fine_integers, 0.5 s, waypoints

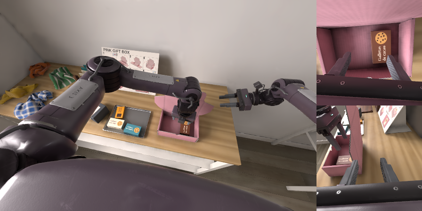R 574 -253 1047, 0 92 -40, 100 0 0, 45. L 452 -52 972, 17 -3 -98, -16 -99 0, 74. Base. Head 12 55. Camera 128 11 1554, 56 12 -82, 21 -98 0
57423,-25294,104655,-15077,-15073,-9863,4484,45151,-5242,97185,31042,-2562,2764,7439,0,0,0,2095,9588

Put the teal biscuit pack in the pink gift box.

57414,-25203,104640,-15093,-15080,-9840,4534,42554,8383,97625,28487,-11432,2471,7839,-1,4,0,2098,9589
